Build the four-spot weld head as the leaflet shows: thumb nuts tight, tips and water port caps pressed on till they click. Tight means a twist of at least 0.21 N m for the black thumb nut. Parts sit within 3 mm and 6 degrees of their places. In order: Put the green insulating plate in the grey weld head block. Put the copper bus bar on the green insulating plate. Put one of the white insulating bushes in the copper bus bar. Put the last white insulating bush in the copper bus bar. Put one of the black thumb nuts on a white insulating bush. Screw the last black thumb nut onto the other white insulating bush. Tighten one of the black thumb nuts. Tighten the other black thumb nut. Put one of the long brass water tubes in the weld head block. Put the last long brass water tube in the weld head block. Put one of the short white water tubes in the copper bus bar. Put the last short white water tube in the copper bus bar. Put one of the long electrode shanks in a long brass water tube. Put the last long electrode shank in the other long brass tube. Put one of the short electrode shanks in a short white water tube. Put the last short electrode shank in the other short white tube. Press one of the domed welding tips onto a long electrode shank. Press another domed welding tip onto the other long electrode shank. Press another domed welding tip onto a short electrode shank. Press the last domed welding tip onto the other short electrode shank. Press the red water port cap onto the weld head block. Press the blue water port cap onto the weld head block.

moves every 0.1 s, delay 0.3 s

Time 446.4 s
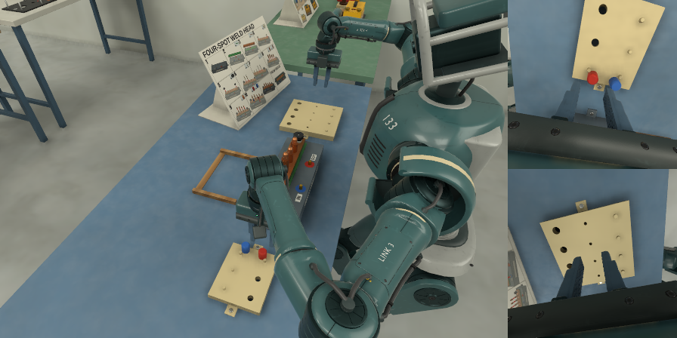C542 R560649529499600499594500465028e633609539 L506662368500600499406501534035e527605296

L500527500
L500516501
L500506500
hold
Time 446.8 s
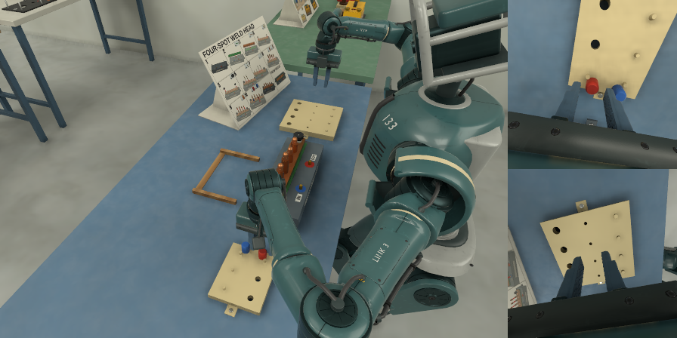C542 R560649529500600499594500465028e633609539 L506673368501600499406501534035e526608297

hold
L500500500500500500465
hold
hold
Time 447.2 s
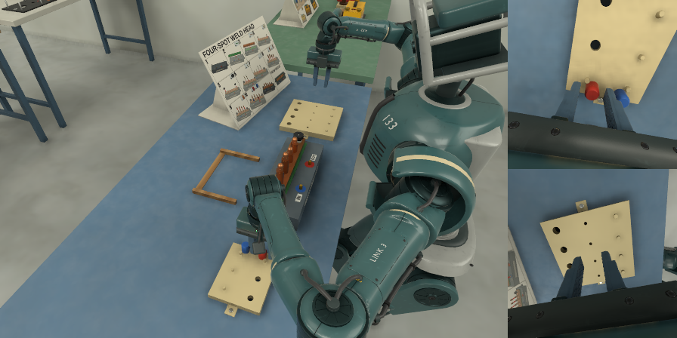C542 R560649529499600499594500465028e633609539 L506675368500600499406501534035e526608297

hold
hold
hold
L500497500
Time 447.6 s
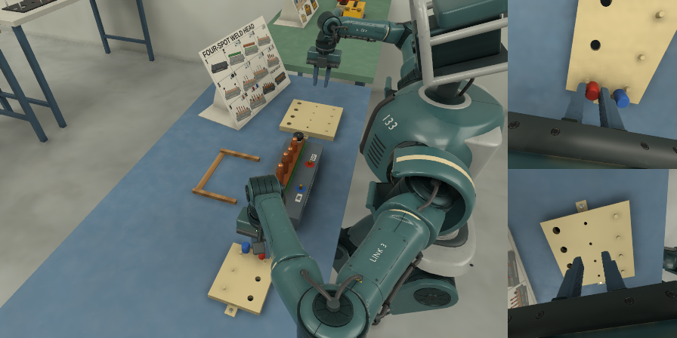C542 R560649529499600499594500465028e633609539 L506675368500600499406501534020e526608297

L500486500
L500472500
L500458500
L500449500
L502446503
